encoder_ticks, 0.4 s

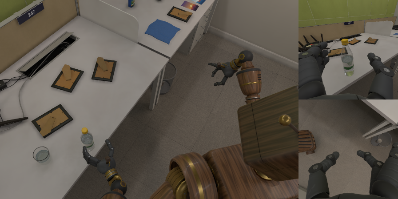R joints 45 13 71 36 -107 11, 693 -254 996, 15 41 -90, 99 -14 11, 46, tips 0 -33 145, 23 103 129, 0 30 147, -23 103 129. L joints -49 56 116 101 50 31, 426 502 956, 95 30 -1, 29 -94 -18, 104, tips 0 62 145, 23 -60 147, 0 -60 147, -23 -60 147. Torso joints 798. Camera -78 470 2086, 53 -22 -82, -25 -96 9
2557,2195,2854,2458,834,2178,46,0,-33,145,23,103,129,0,30,147,-23,103,129,1496,2683,3367,3195,2619,2396,104,0,62,145,23,-60,147,0,-60,147,-23,-60,147,798

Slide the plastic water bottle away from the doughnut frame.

2557,2195,2854,2458,833,2178,46,0,-33,145,23,103,129,0,31,147,-23,103,129,1551,2635,3412,3408,2628,2292,104,0,61,145,23,-60,147,0,-60,147,-23,-60,147,798
